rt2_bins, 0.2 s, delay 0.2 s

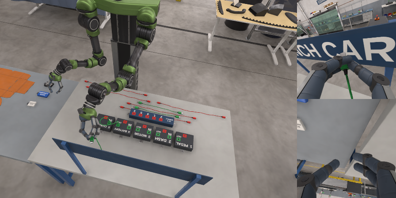R 489 -407 107, 59 1 -81, -27 94 -19, 27, tips 0 -23 146, 12 21 147, -12 21 146. L 914 144 416, 85 45 -28, 33 -86 -38, 0, tips 0 10 145, 12 2 143, -12 -16 146. Base. Camera 1242 441 1203, -63 -7 -78, -22 97 8

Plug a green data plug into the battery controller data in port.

0 128 128 128 128 128 128 201 128 128 128 128 128 128 128 128 128 128 128 113 127 128 128 255 128 128 128 128 128 128 128 128 128 128 128 128
